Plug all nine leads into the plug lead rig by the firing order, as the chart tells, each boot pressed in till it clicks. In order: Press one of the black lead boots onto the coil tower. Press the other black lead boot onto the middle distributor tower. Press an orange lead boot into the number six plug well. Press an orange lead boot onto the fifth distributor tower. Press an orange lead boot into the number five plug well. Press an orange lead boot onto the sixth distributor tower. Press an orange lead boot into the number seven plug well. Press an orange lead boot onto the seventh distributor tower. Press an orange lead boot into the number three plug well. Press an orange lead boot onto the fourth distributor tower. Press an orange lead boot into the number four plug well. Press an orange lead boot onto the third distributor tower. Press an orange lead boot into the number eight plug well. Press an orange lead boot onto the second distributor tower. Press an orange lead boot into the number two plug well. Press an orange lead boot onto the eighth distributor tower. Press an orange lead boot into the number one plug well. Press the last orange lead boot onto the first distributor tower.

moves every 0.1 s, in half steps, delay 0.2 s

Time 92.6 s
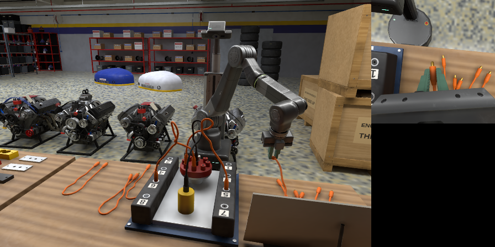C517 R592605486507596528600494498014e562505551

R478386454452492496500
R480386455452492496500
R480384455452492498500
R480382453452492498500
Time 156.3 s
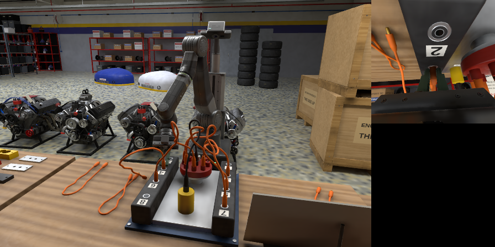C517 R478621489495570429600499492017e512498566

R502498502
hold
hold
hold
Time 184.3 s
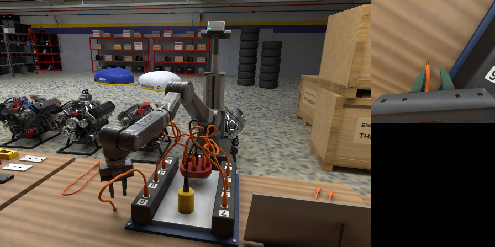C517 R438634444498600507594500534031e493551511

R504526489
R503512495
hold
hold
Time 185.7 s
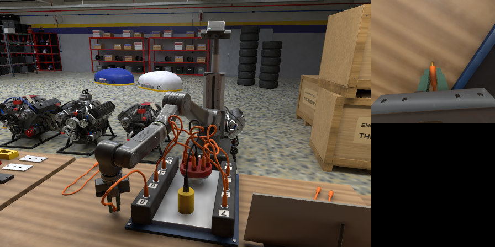C517 R437642441497600507594500534014e492557508

R499460516494500499500
R501440534489500496500
R510430553487500495500
R520430573482500494500
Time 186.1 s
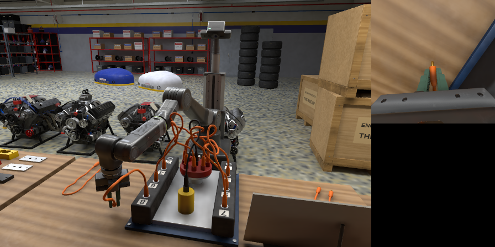C517 R437634445498600503594501534014e492547513

R531438585480502492500
R535444595478502493500
R537448596478500493500
R538448598477500491500
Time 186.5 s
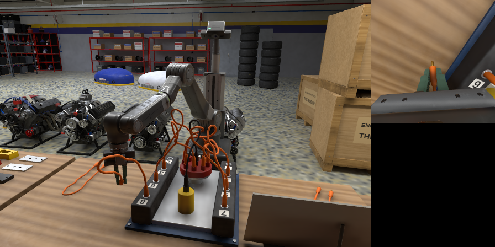C517 R442621462503599487595501533014e497522532

R540448598477500491500
R545450595477500491500
R552454589478500493500
R566464580478500493500
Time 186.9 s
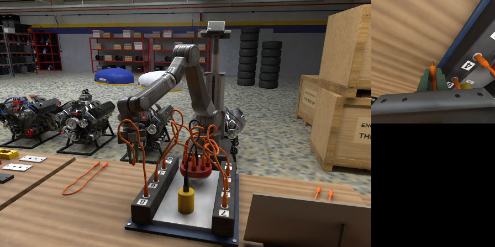C517 R451610483509595470595501532014e504505554

R583472570477500491500
R594478564477500491500
R601480562476500491500
R603482557475500489500
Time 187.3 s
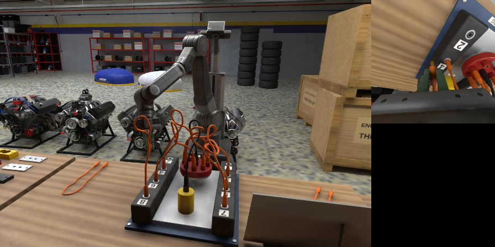C517 R468604499514587454595501531014e516495574

R603484551476500491500
R606492534480500492500
R610500515482498492500
R611510494484498493500
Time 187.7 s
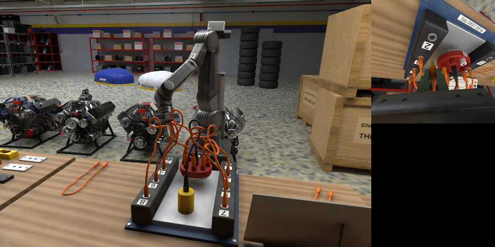C517 R490601510519577439595501530014e530491591

R610514480487500495500
R599516468491500496500
R581514460493498497500
R557512451495498497500
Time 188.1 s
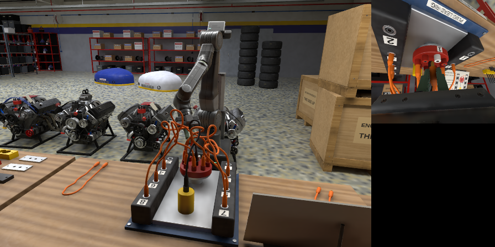C517 R514604506521570432595500530014e535490596

R536510447
R521506455
R512504469
R505502485
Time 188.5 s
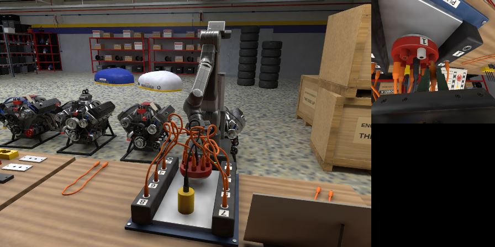C517 R523606496523568431595500531014e533491589

R501500494
hold
hold
hold
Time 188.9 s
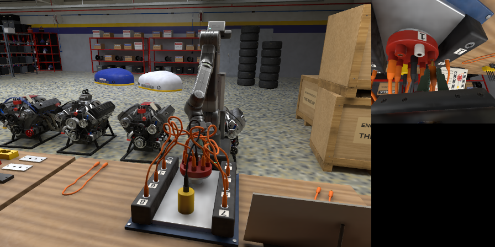C517 R523607494523568431595500531014e532491586

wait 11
R500498502498500500500
R500502502
R498506500496500501500
R498508500
R500510500
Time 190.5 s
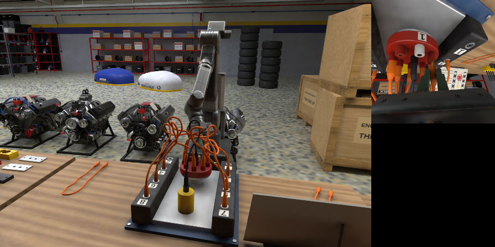C517 R523607494523567429595500531014e532491586

R500510502
R500510502
R500512502
R500514502
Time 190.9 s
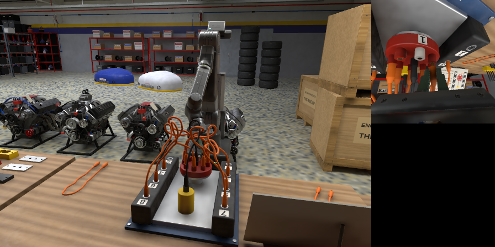C517 R523609494523566429595501531014e531491583

R500514502
R500518502
R500520502
R500522502
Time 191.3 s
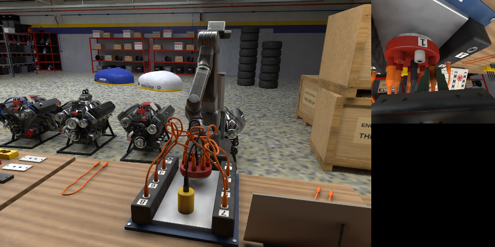C517 R523611494523566428595501531014e530492581

R500522502
R500526500
R500500498500500500500
R500502500504500501500
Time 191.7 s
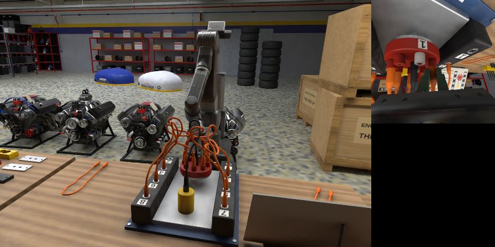C517 R523612494523564427595501531014e529492579

hold
hold
hold
hold
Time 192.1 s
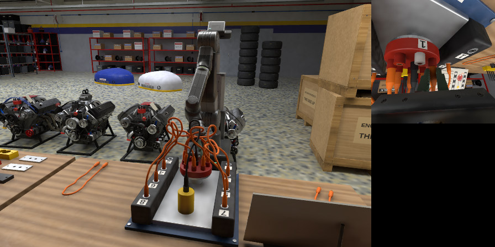C517 R523612494523566428595500531014e529492580

R500500500500500500500
hold
hold
hold
R500500500500500500511
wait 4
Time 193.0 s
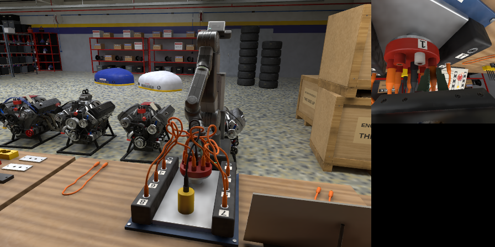C517 R523612494523565428595500531022e529492580

hold
R496490517503500503500
R489480535505500503500
R477468554504500501500
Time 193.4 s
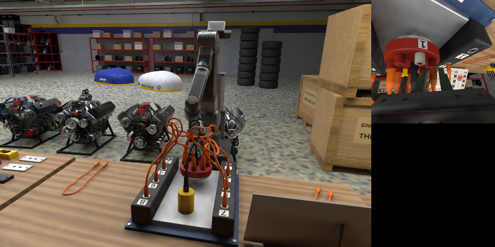C517 R522611495523566429595500531025e530492582

R462466561508502500500
R437480557518506500500
R412502548531508501500
R391522534541510501500
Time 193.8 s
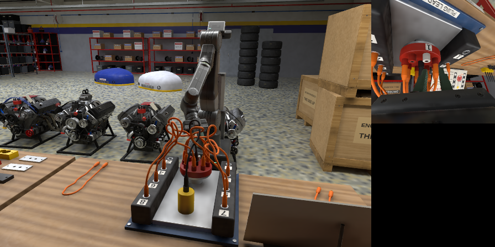C517 R514605507521572433596498529025e535490596

R379536526548514502503
R372540524550514503500
R373540526552514503500
R375540527552514503500
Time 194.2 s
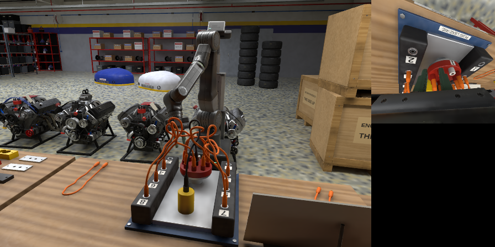C517 R489611514516590459598491519025e526492584

R375538527550514503500
R375536527550514503500
R375536527550514503500
R375534527550514503500
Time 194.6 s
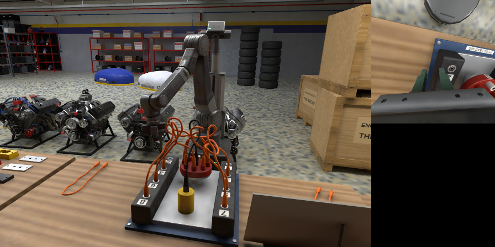C517 R462619520513599493599488505028e509499566

R377532529550512503503
R377532529550512503500
R387530525548512504500
R430520515531508503500
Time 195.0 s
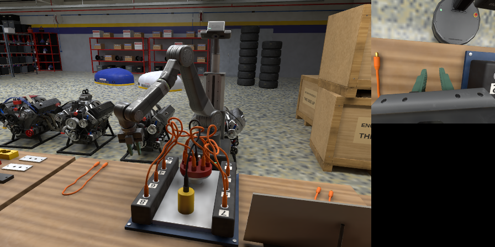C517 R434626526512595528599490491028e489514550

R477506507
R501498504
hold
hold
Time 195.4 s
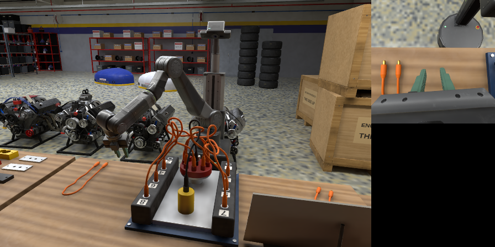C517 R425628528512591541599493486031e482521545

hold
hold
R485504505504500501500
R463510510513500501500
R436518514521502502500
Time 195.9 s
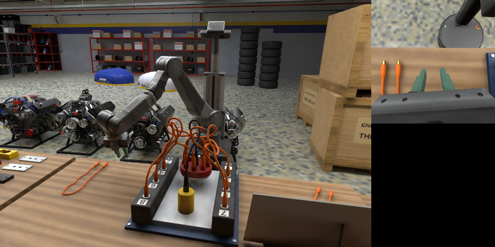C517 R425628528512590541599493487031e481523544

R414522521529504502500
R411528523529504504500
R423534523527502502500
R449538521519500502500
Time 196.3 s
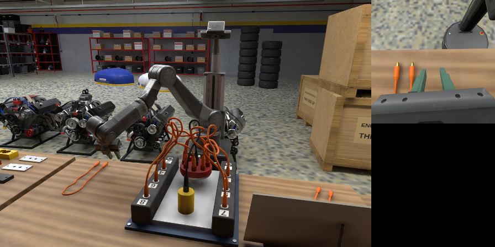C517 R409633531512582556599496484031e468539538

R473542516511500502500
R492532510
R500522508
R503510505
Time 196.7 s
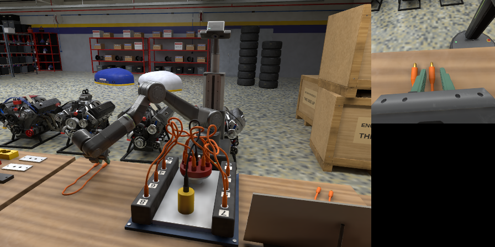C517 R399642535512575565598499482031e461551535

hold
hold
hold
R502498500500500500469
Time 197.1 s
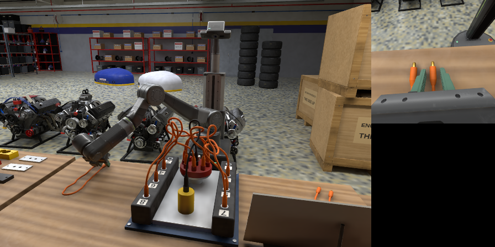C517 R399644536512575565598499483031e461552535

hold
hold
hold
hold
R500498502
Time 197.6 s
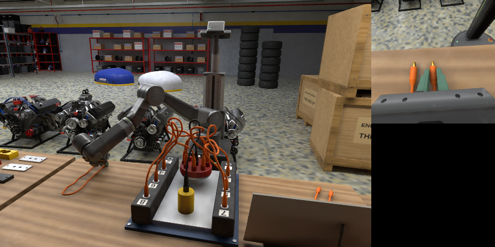C517 R399644535512575565598499483014e461552535

R500490502498500500500
R502474502496500501500
R508454500490498502500
R516436501482498504500
R533432499472500504500
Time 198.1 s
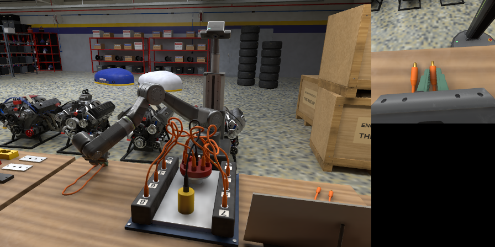C517 R399640535512576564599499483014e463547537

R556446496464500504500
R576462494460498505500
R590472491456498505500
R596476489452498506500
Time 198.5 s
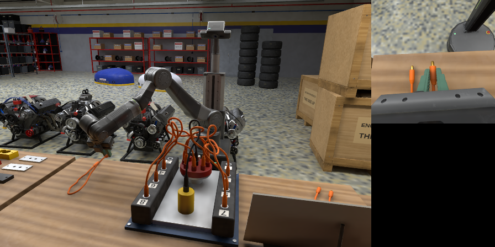C517 R408628535508589545599499484014e475525547

R596476491452498506500
R596476491452498504500
R598474489452498504500
R598474489454498506500
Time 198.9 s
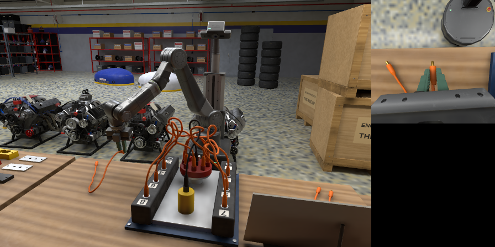C517 R429623532503599512599499486014e493506561

R596472489454496506500
R596472491452496504500
R596472491452498504500
R596470491452498504500
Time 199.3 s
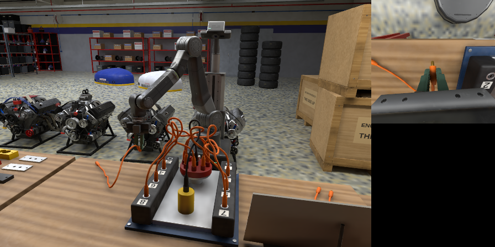C517 R450618530499597477599499489014e512495577

R596468489452496506500
R594470488454496506500
R589476487458496503500
R569486479466496503500
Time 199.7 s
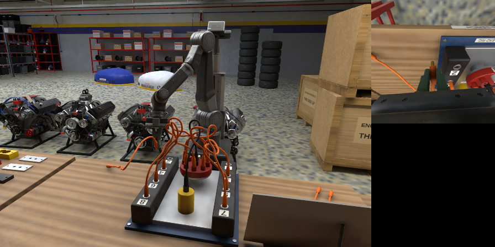C517 R470612528495583445600500491014e528491591

R544500466476498501500
R523516456485498499500
R508528451492498500500
R498526455
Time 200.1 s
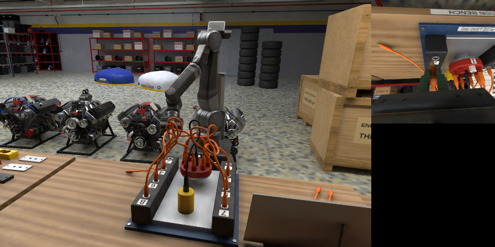C517 R484611523493569428600500491014e529491592

R497520468
R499510484
R501502494
hold
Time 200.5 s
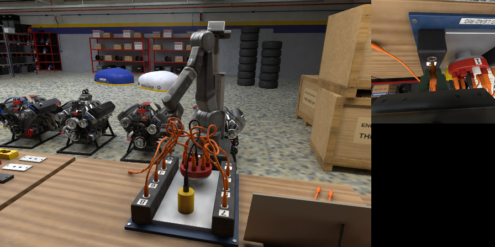C517 R483616515494567426600500492014e521492585

hold
hold
hold
R500500500
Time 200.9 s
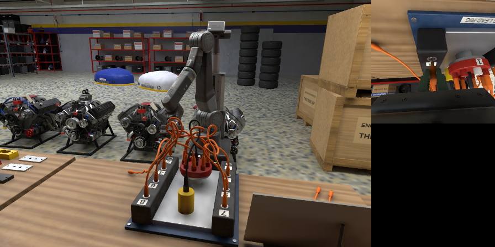C517 R484616514494567426600500492014e521492584

R500500498
R500498498
hold
hold
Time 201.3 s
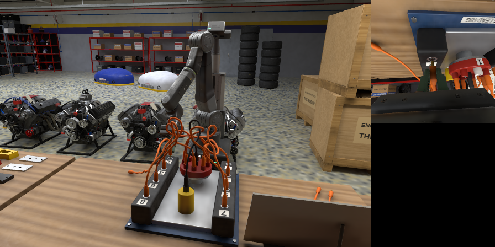C517 R483616514494567426600500492014e521492584

hold
hold
hold
hold
